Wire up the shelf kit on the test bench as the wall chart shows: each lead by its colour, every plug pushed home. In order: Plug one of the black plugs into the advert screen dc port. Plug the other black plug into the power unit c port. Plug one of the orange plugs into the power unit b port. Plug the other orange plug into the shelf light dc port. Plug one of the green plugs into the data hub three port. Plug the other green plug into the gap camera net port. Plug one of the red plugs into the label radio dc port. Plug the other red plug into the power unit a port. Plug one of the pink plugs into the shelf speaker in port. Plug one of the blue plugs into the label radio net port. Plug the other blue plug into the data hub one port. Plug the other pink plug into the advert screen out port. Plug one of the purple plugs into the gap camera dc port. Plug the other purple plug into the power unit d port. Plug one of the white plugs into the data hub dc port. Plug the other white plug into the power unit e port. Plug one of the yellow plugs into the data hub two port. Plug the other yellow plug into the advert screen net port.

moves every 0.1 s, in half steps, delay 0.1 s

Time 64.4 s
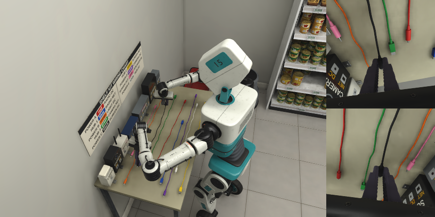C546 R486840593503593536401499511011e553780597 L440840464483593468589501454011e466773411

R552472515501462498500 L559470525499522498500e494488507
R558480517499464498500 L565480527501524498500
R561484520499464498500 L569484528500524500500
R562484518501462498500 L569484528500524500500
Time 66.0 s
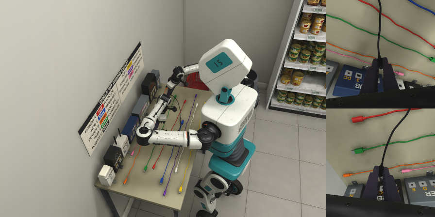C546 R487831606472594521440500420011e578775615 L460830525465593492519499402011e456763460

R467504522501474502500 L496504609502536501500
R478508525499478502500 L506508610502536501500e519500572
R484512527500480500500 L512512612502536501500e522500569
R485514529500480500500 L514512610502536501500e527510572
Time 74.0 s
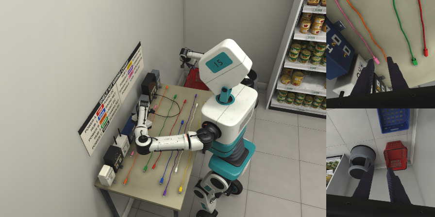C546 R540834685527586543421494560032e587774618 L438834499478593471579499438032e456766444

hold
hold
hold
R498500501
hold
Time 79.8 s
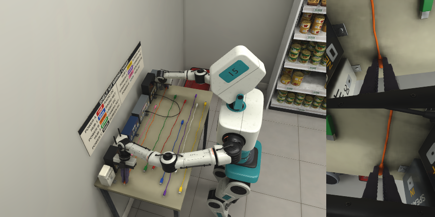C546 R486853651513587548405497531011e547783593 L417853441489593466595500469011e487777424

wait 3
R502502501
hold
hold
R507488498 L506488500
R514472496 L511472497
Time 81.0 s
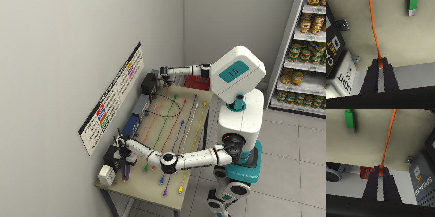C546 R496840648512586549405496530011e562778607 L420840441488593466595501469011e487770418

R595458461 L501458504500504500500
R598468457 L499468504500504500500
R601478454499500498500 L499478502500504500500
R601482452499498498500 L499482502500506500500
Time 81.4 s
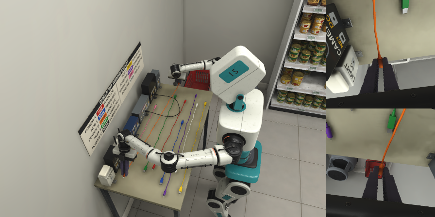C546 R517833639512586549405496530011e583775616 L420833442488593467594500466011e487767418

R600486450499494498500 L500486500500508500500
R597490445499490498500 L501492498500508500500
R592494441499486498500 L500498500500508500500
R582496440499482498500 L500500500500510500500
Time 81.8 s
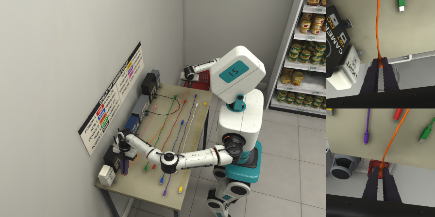C546 R537830627508586550402496522011e603773619 L420831442486593467592500461011e487766416

R553498438499476498500 L502500499500516500500
R521498435499472498500 L502502499500520500500
R488500434499468498500e485496502 L501502498500524500500e506490473
R465502434499464498500e462498502 L499504498500526500500
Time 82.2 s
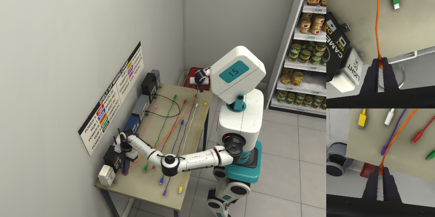C546 R543830613498586551400497501011e608772619 L420831441481593469585500448011e488765411

R452500434499462498500 L501502498500528500500
R450500434498462499500 L501504498500528500500
R451500432500462500500 L501502498500528500500
R451500432500462500500 L501502498501530498500
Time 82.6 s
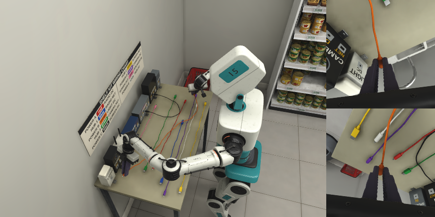C546 R533830599485586548404498473011e597774619 L420832441475593474572501431011e490765405

R450502434500460500500 L499502498501530498500
R450500436498462499500 L499502498500528500500
R445500438498462499500 L501502498500530500500
R437500442500464500500e444498486 L501502498500532500500
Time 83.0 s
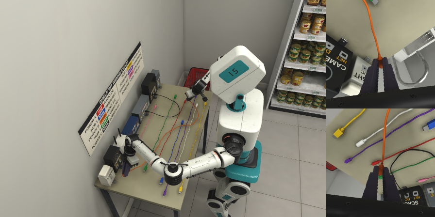C546 R522830584472587542416499446011e585776617 L420832440470593480555500416011e492765399

R427502450500466500500 L499502498500534500500
R419502456500468500500 L497502495500536500500
R414502461500468500500 L496502493500538500500
R412502460499468502500 L497502495500538500500
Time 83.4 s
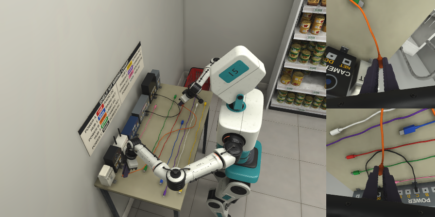C546 R505830574464587534431500427011e572776613 L420833439465593489530500405011e495766392

R412504460499468502500 L497504495501538498500
R413504463499470502500 L497504495501538498500e515496475
R412504466500470500500e459496478 L496502493500538500500
R411504470502470501500 L498502493500538500500
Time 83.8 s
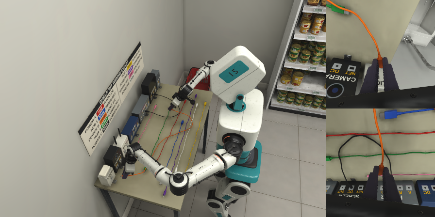C546 R486831566457587525450500413011e562776607 L419833438464593500501500400011e498766387

R408508480501474502500 L498504493500538500500
R407516490499480502500 L493508496500536500500
R408524501499484502500 L481516501500532500500
R410534508499488502500 L469528506500524500500
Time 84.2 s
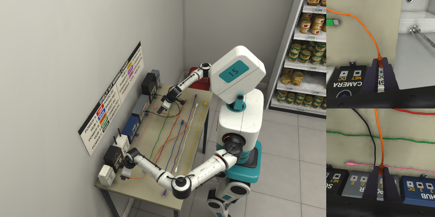C546 R465834563453587518465500406011e553778600 L417835437466593509475500403011e499768385

R421544515499494502500e471516471 L457540513500514500500
R434548519499498502500e473514471 L452546515499506502500
R456536515 L463536512499502502500
R476522510 L477520506
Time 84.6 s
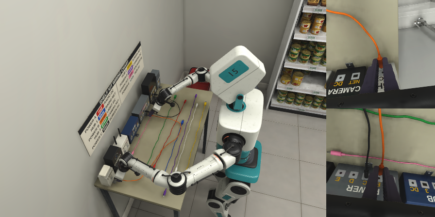C546 R451843565452586516468500405011e547781594 L408844440467594512468500405011e495772393

R492510506500500500500 L489506503
hold
L500500500
hold
R499500502 L500500500
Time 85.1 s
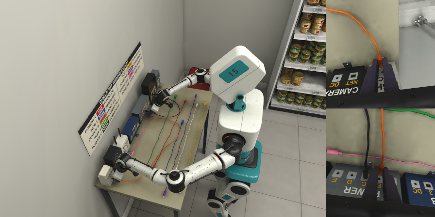C546 R450844566452586516468500405011e547782593 L407845440466593512468500405011e494772395

R491498502 L493500502
R482498503 L486500504500502500500
R482498503 L484502506
R486498504 L484500504
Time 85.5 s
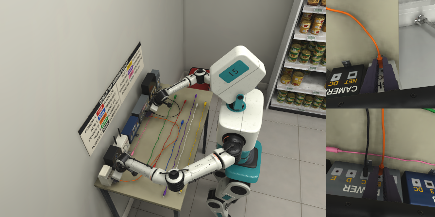C546 R447844567453587516468500405011e545781592 L404845441466593512467500406011e493773397

R486498504 L486498504
R484500506 L486500506
R481500507 L481500507
R479500508 L477500508
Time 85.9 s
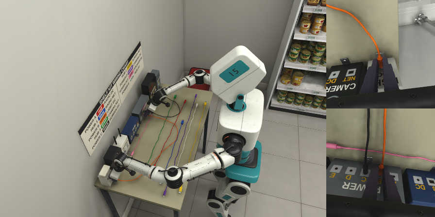C546 R445844568453587516468500405011e544781590 L402845442467594512467500406011e491773402

R474502509 L474500509
R470502510 L472502511
L474502509
L479500508
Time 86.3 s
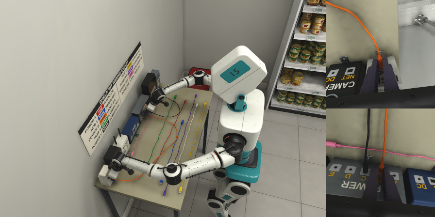C546 R444844568455588516468500405011e542781588 L401845442469594511467500405011e490774406

R491500504 L489500503
R500500500 L498500501
R502500499 L500500500
hold
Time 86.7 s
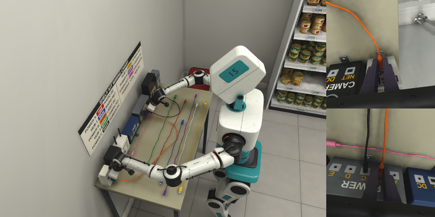C546 R444844568453587516468500405011e543782590 L401845442467594511467500405011e491774402

L498500501501500502500
hold
R500498500500500500516 L498500501499500502516
hold
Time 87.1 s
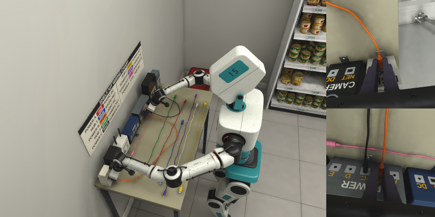C546 R444844568452586516468500405011e543782590 L401845442466593511468500405011e491774402

hold
hold
R502498501 L502498499
R507484498500502500500 L507484496
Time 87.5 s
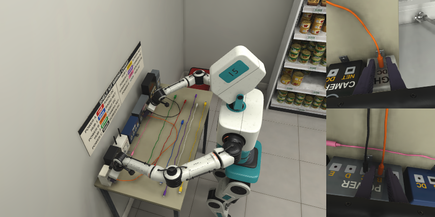C546 R444844568452586516468500405027e544782590 L401845442466593511467500405027e491774401

R513466498500504500500 L514468496500496500500
R522448504500512500500e500490506 L521452500502488501500e509470477
R529440515498520499505e504464514 L526448503501478498505
R536450527499528498500 L527452508501470498500
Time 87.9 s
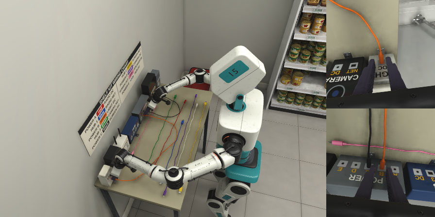C546 R448834569454587520460500408027e545777592 L405836442465593509476500403027e493768397

R540468536499536498500 L528464512500464500500
R544486542499538498500 L529478515500462500500
R549496547499538498500 L534488518500462500500
R550500550499536498500 L540494520500462500500
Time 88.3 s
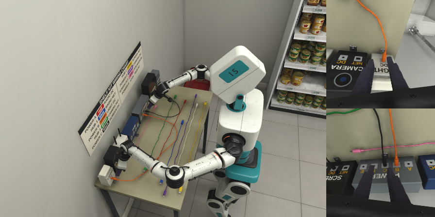C546 R458829578462587531436499423032e548774596 L412830445463593499504500400032e493765397

R550502550499536498500 L542498520500462500500
R550500550499538498500 L542500520501462498500
R551500548499538498500 L541502522501462498500
R549500547499538498500e518496516 L541500522500462500500
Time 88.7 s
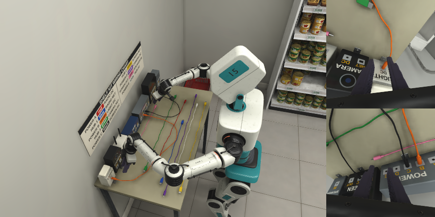C546 R469829589473588538418499443032e552775600 L421830450465593489532500405032e492764400

R550500550498538499500e522494519 L540500520500462500500
R550500550498536499500e522496517 L540500520500462500500e492492529
R550502550499536498500 L542500520500462500500e492490527
R550502550499538498500 L541500522500462500500e491494531
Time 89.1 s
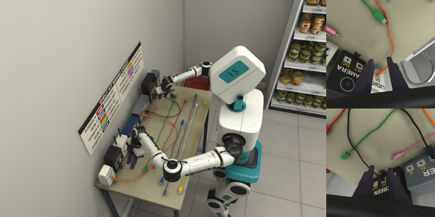C546 R480829600485589543405499468032e557774604 L430830454469593479557500418032e490762405

R551500548498538499500 L541502522501462498500e491502533
R550498550498536499500 L542502520501462498500e494498529
R551500548498536499500 L542504520500462500500
R549504547498538499500 L538510519500462500500
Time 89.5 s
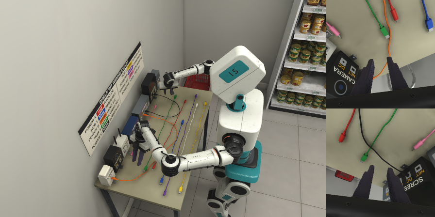C546 R491830610498590544400499496032e562775607 L439830459477593471578500438032e488762412

R545510546498538499500 L532520518500462500500
R540524541498536499500 L529528515500464500500
R536532535498534499500 L527528514500466500500
R526528524500524500500 L520522510500474500500
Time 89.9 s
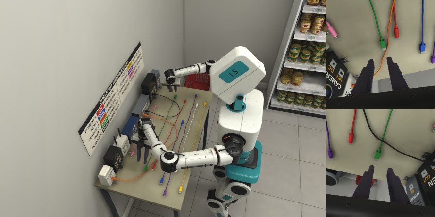C546 R500834620509591541403499524032e566777609 L446835463485593466592500462032e487766418

R516520515500514500500 L511514505501484498500
R507508506500506500500 L505506504
L502502501
hold
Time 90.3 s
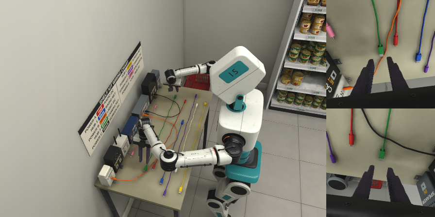C546 R502836622512591541405499530032e567778610 L447837463489593465595500468032e487767419

hold
R497536495500502500500e497504497 L509528526500500500487
R498568493e493518494 L517556549
R499564496 L515558544
R499540498500502500500 L507544525501500502500
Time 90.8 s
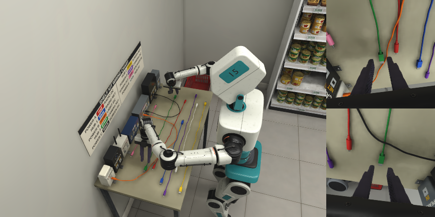C546 R502846621513590540405500531032e566781609 L450845470489593465595499468020e486771426

R499526498 L505532510
R501524498 L501526502
R500522500 L499522502
R499516502 L500518500
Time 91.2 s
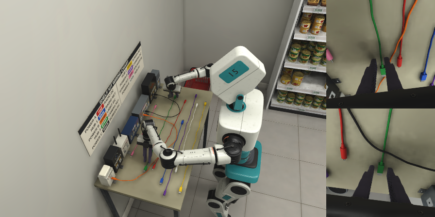C546 R502852620514590540405500532032e566784608 L450852472488593465595501468019e487775427

R500508500 L500510500
L500504500500500500521
hold
hold
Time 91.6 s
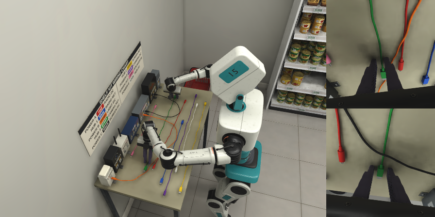C546 R501853620513590540405500532032e566784608 L450854472488593465595501468019e487775427

hold
hold
hold
L500500500500500500484
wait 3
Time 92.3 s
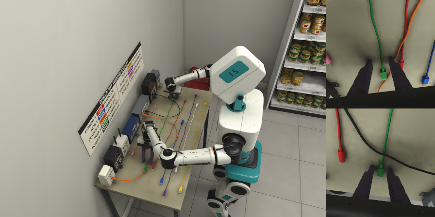C546 R501853620513590540405500532032e566784608 L450854472488593465595501468040e487775427

hold
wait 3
L499500498
L496500486
L493500473
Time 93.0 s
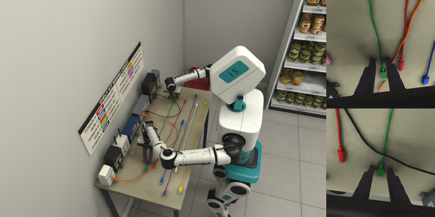C546 R501853620513591540405500532032e566784608 L450854472488593465595501468024e487775426

L491500466e499492475
L489500466
L490498468
L493500473
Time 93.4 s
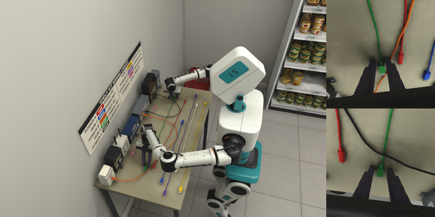C546 R501853620513590540405500532032e566785608 L448854464488593465595501468024e487774420

L498500487
L499500496
hold
hold
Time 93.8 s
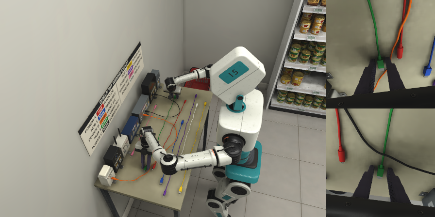C546 R501853620513591540405500532032e566785608 L447853462488593466595501468024e487774419

R500500500500498500500 L500500500501498498500
R499500502500498500468 L499500502501498498476
hold
hold
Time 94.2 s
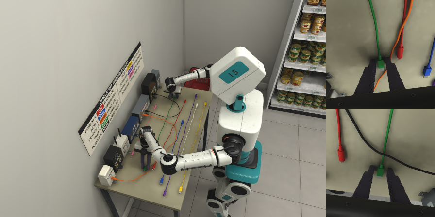C546 R501853621513590541405500531032e566785608 L447853462489593466595500469024e487774419

hold
hold
hold
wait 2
R503488497 L498488499
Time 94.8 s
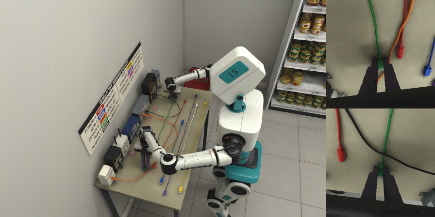C546 R501853621513590541405500531014e566785608 L447853462489593466595500469014e487774419

R508470494 L496470499
R518448487 L492448500
R531434478 L485434502500502500500
R548432464e530472519 L473432501
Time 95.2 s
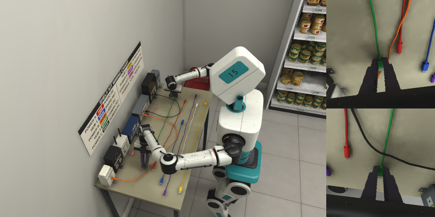C546 R504845618512591541405499531014e569781611 L446845462489593466595500469014e487770419

R560438451e532458520 L462440502500504500500
R568452436499498498500e532452518 L454456499498508499500
R571464427499494498500e529448515 L451472496500512500500
R565478419499488498500 L452484493499516502500
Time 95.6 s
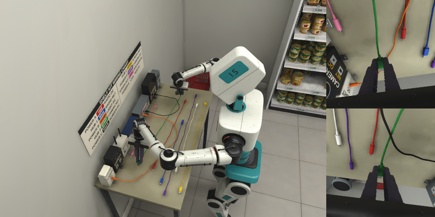C546 R517833607511590541404499529014e577771615 L438834462488593466594499465014e487765423

R554486414499482498500e504452501 L455492489499520502500e501498502
R533492414499474498500e485446494 L463496490499524502500e503494490
R511494418499470498500e470458487 L473500492500528500500
R489498424499466498500e456476481 L483500495500528500500
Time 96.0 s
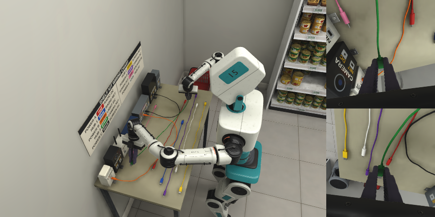C546 R527830589505590543401499513014e574763613 L429832460482593468587499450014e487764422

R472502432499464498500e452492480 L491504495500528500500
R464502436498462499500e453494476 L495504496502530501500
R462500437498462499500 L495502496502530501500
R462498437500462500500 L495500496500528500500
